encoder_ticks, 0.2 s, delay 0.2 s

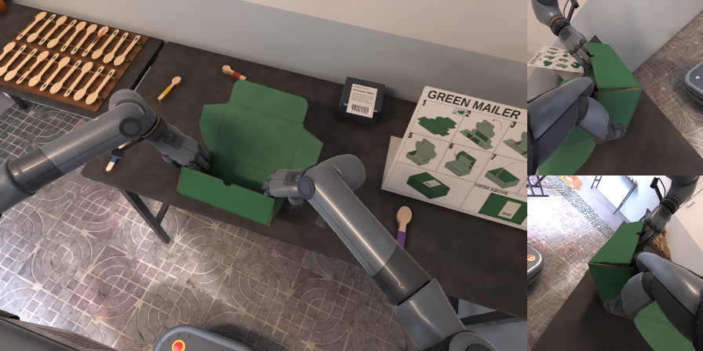R joints 45 61 -53 108 95 -57 -46, 547 -121 883, 4 0 -100, 1 100 0, 28, tips 17 25 124, 26 71 125, 6 70 125, -15 69 121. L joints 32 49 -34 104 85 -72 -52, 559 137 879, 7 -1 -100, 3 100 0, 28, tips 17 -25 124, 26 -69 125, 6 -70 125, -15 -70 121. Torso joints 668. Base. Camera 210 -183 1659, 45 15 -88, 32 -95 0
2560,2745,1446,3281,3126,1399,1527,28,17,25,124,26,71,125,6,70,125,-15,69,121,2414,2610,1662,3236,3012,1229,1455,28,17,-25,124,26,-69,125,6,-70,125,-15,-70,121,668,0,0,2048

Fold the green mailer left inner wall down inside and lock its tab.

2544,2751,1424,3266,3125,1426,1497,16,17,25,124,25,63,123,6,67,125,-15,67,121,2397,2604,1655,3208,3008,1242,1419,16,17,-25,124,25,-65,124,6,-67,125,-15,-67,121,668,0,0,2048
